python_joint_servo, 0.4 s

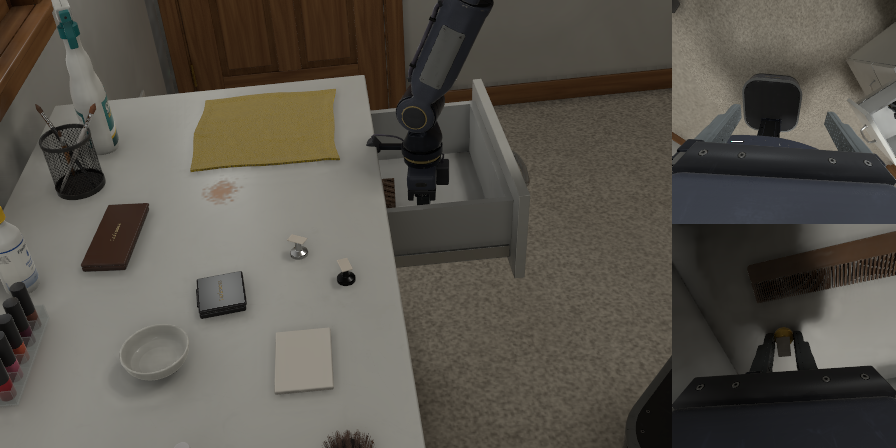R joints 63 66 -10 73 3 23 -13, 246 -621 610, 0 0 -100, -82 -57 0, 24. L joints -42 36 5 92 -18 68 56, 371 -71 1051, 0 0 -100, 0 -100 0, 110. Torso joints 536. Camera 1157 100 1473, -55 -58 -60, -67 73 -9
right.servo_j([1.098, 1.153, -0.180, 1.272, 0.054, 0.405, -0.230])
right.gripper.move(0.024)
left.servo_j([-0.737, 0.625, 0.089, 1.606, -0.312, 1.192, 0.973])
left.gripper.move(0.110)
torso.move(0.536)

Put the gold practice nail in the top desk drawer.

right.servo_j([1.104, 1.185, -0.178, 1.243, 0.055, 0.401, -0.230])
right.gripper.move(0.019)
left.servo_j([-0.738, 0.627, 0.089, 1.604, -0.312, 1.193, 0.974])
